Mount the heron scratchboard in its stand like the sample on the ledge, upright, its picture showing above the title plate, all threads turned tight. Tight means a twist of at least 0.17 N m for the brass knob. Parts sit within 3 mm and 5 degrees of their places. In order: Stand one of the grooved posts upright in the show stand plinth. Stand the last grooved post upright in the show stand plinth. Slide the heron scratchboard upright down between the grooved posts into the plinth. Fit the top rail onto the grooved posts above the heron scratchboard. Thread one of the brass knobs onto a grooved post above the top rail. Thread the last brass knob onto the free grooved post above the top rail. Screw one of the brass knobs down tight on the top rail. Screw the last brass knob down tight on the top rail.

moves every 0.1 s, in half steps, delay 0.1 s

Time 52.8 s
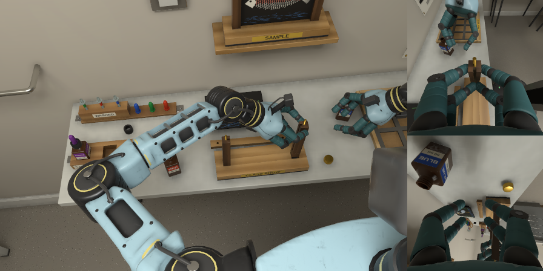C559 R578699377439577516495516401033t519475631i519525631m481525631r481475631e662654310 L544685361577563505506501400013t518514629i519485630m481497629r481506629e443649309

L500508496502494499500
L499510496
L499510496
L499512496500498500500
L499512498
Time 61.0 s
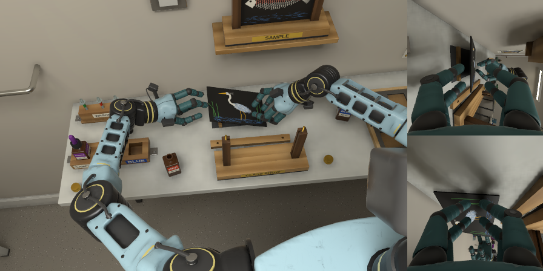C559 R528716398438577516495517402013t519485631i519515631m481515631r481485631e615666333 L483704396586536537538407503036t518526631i519474631m481475631r481526631e442659303

L540520498
Ri500503502 L540516498
L532510499500500500500
L523506500
Ri500503501
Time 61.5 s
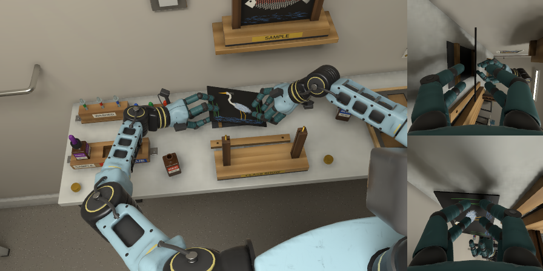C559 R528716398438577516495517402013t519485631i519515631m481515631r481485631e615666333 L491709396587533538534406502036t518526631i519474631m481475631r481526631e446663304

hold
hold
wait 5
Ri500503500 Lt500495500i500504500m500504500r500495500
hold
Ri500504500 Lt500495500i500504500
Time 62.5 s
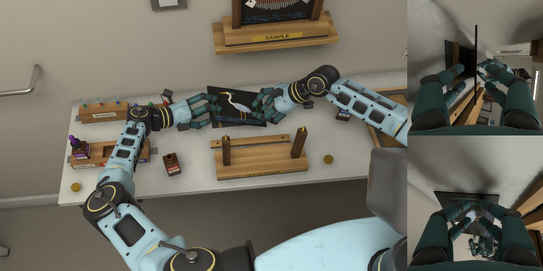C559 R528716398438577516495516401013t519485631i519515631m481515631r481485631e615666333 L492709396587533538534406503035t518525631i519474631m481475631r481525631e446663304

Lt500495500i500504500m500504500r500495500
Lt500495500i500504500m500504500r500495500
Lt500495500i500504500
Ri500502501 Lt500495500i500504500m500504500r500495500
Lt500495500i500504500m500504500r500495500
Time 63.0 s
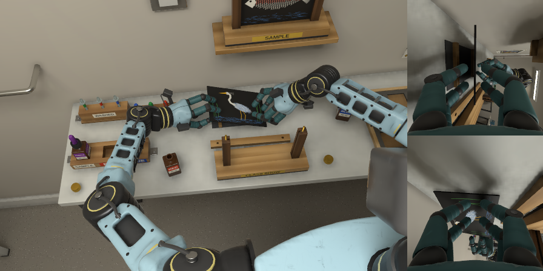C559 R528716398438577516495516401015t519485631i519516631m481515631r481485631e615666333 L492709396587533538534406503021t518517631i519480631m481481631r481518631e446663304

Lt500495500i500504500
Lt500495500i500504500m500504500r500495500
Ri500501501 Lt500495500i500504500m500504500r500495500
Lt500495500i500504500
Lt500495500i500501500m500504500r500495500
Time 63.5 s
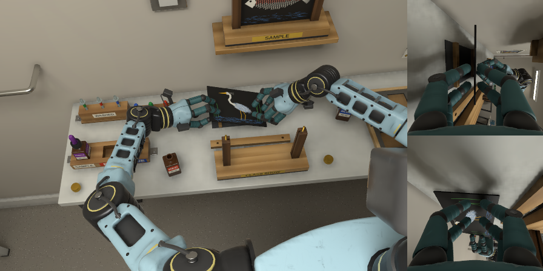C559 R528716398438577516495516401015t519485631i519516631m481515631r481485631e615666333 L492709396587533538534406503008t518510631i519486631m481486631r481512631e446663304

Ri500501501 Lt500496500i500498500m500504500r500495500
Lr500495500
Li500501500m500501500r500499500
Lt500490495i500516494m500514494r500487493
Lt500482489i500528485m500527484r500475483
